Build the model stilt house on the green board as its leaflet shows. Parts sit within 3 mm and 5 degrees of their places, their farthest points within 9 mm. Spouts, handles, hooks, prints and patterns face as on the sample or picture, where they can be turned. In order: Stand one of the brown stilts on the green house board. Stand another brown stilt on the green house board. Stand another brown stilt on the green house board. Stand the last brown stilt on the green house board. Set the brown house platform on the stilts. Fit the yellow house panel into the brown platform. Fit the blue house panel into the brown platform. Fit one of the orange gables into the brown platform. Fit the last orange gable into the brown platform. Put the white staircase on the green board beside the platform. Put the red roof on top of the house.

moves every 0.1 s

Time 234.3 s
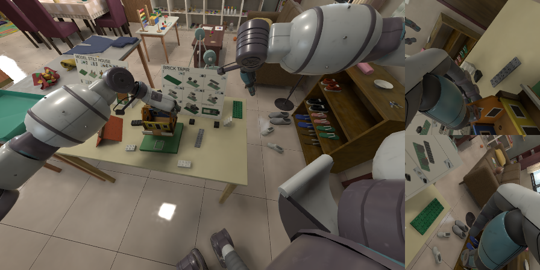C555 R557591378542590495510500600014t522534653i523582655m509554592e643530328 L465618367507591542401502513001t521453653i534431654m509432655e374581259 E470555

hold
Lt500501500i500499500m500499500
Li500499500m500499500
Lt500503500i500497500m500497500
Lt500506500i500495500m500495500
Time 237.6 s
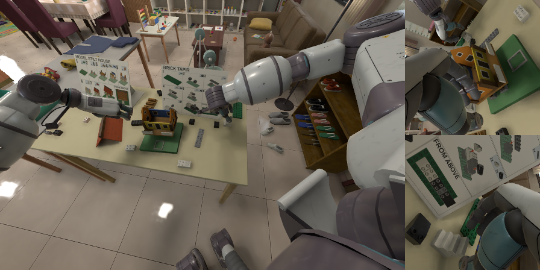C555 R541641385548588495510500600049t522522653i533593654m509592654e614539350 L411614358497589546400501491024t521464653i534420654m509420655e356576227 E470555

Ri500501500m500501500 L446511510502494501500
L446512512501494501500
L447513515501494501500
L448514516501494501500
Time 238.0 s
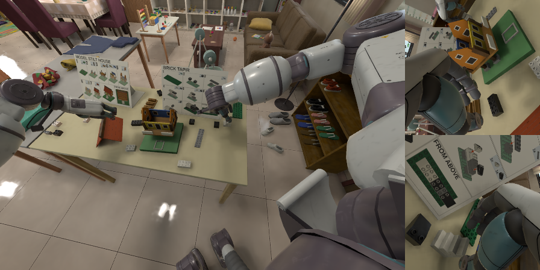C555 R541641385547588496510500600049t522523653i533594654m509593654e614539350 L385620364492588547402501482024t521464653i534420654m509420655e355576226 E470555

L450517517502494501500
L455521515502494501500e503504508
L465525512501494501500e504505506
L476525508501495501500e504506504
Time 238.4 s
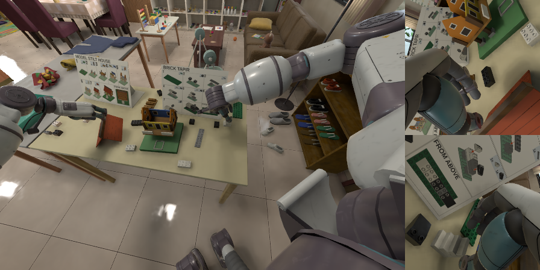C555 R541641385547588496510500600050t522523653i533594654m509593654e614539350 L368629369488587548403501474024t521464653i534420654m509420655e357578229 E470555

L489520505501496501500
L497514502
hold
L501501500
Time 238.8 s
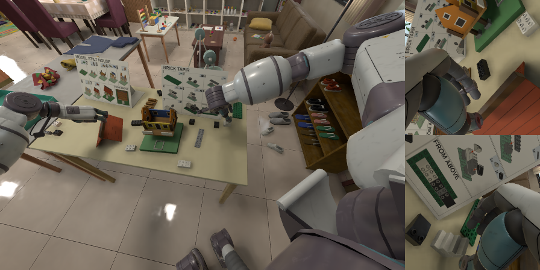C555 R541641385547588496510500600050t522523653i533594654m509593654e614539350 L366634370487587548404501472024t521464653i534420654m509420655e358580229 E470555

hold
hold
R499503500 L500500500
R498508501
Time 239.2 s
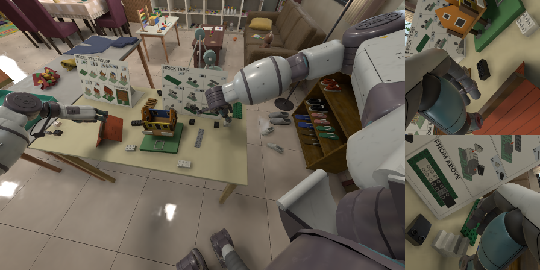C555 R541642385547588496510500600050t522523653i533594654m509593654e614539350 L366634370486587548404501472024t521464653i534420654m509420655e358580229 E470555

R498515501
R499521501
R500524500
R500522500t500502500i500499500m500499500
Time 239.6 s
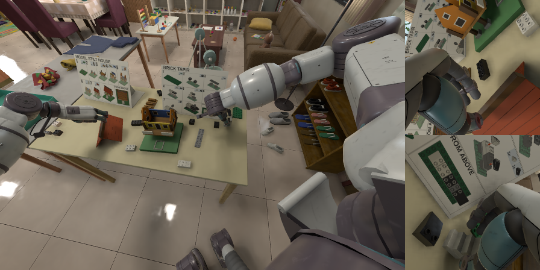C555 R541650385548588495510500600049t522523653i533594654m509593654e611542352 L366634370486587548404500472024t521464653i534420654m509420655e358580229 E470555

R500517500t500505500i500496500m500496500e494505503
R500512500e494501503
Rt500504500i500496500m500496500e497501501
Rt500504500i500496500m500496500
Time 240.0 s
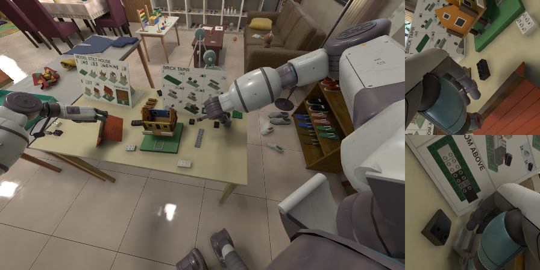C555 R541655386547588496510500600040t522528653i533589654m509588654e609544353 L366634370486587548404501472024t521464653i534420654m509420655e358580229 E470555

R501500500t500504500i500496500m500496500
Rt500504500i500496500m500496500
Rt499504500i500496500m500496500
Rt500501500i500501500m500500501
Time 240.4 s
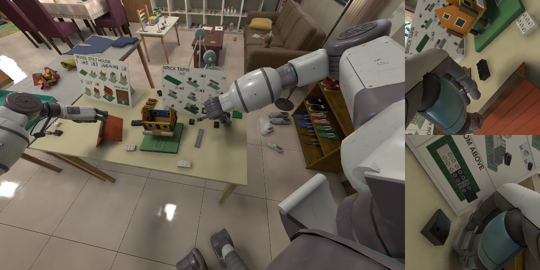C555 R541655386547588496510500600034t521530654i533585655m509585655e609544353 L366634370486587548404501472024t521464653i534420654m509420655e358580229 E470555

Rt500507498i500499499m500498499
Rt501513497i500496499m500495498
Rt501516496i499493499m500492497
hold
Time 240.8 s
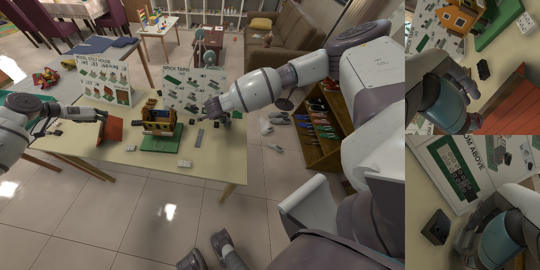C555 R541655386547588496510500600032t522533653i533586654m509585654e609544353 L366634370486587548404501472024t521464653i534420654m509420655e358580229 E470555

R500499500t501515496i499492498m499491497
R500495500
R499489499500499500500
R496480496500494500500
